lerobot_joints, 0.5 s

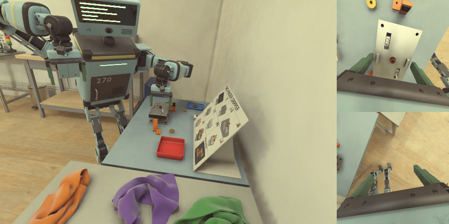R joints 11 135 35 115 133 -81 42, 407 -288 293, 0 0 -100, 0 -100 0, 110. L joints 109 40 -78 114 86 -99 28, 456 161 97, 0 0 -100, -70 -71 0, 102. Torso joints 388. Base. Camera 1234 -396 531, -70 56 -45, 60 80 7
{"right_j1.pos": 11.3, "right_j2.pos": 134.8, "right_j3.pos": 34.6, "right_j4.pos": 114.6, "right_j5.pos": 132.8, "right_j6.pos": -81.3, "right_j7.pos": 41.8, "right_grip.pos": 100, "left_j1.pos": 109.0, "left_j2.pos": 40.0, "left_j3.pos": -77.6, "left_j4.pos": 114.2, "left_j5.pos": 86.0, "left_j6.pos": -98.8, "left_j7.pos": 28.4, "left_grip.pos": 93, "t1.pos": 387.6, "forward.pos": 0.0, "left.pos": 0.0, "turn_left.pos": 0.0}

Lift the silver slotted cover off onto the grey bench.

{"right_j1.pos": 11.3, "right_j2.pos": 134.8, "right_j3.pos": 34.6, "right_j4.pos": 114.6, "right_j5.pos": 132.8, "right_j6.pos": -81.3, "right_j7.pos": 41.8, "right_grip.pos": 100, "left_j1.pos": 108.5, "left_j2.pos": 40.1, "left_j3.pos": -77.8, "left_j4.pos": 114.3, "left_j5.pos": 85.3, "left_j6.pos": -98.3, "left_j7.pos": 28.8, "left_grip.pos": 71, "t1.pos": 387.6, "forward.pos": 0.1, "left.pos": 0.0, "turn_left.pos": 0.0}
